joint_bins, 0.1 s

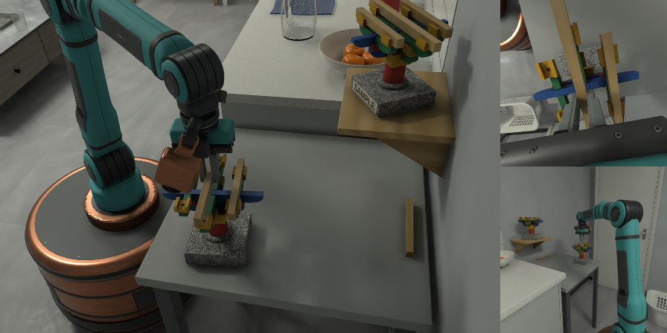R joints 43 6 89 0 85 45, 542 -453 201, 0 0 -100, 100 3 0, 13. Base. Camera 762 -1138 805, -15 76 -64, 99 14 -7

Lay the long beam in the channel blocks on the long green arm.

128 128 129 128 127 128 1 128 128 128
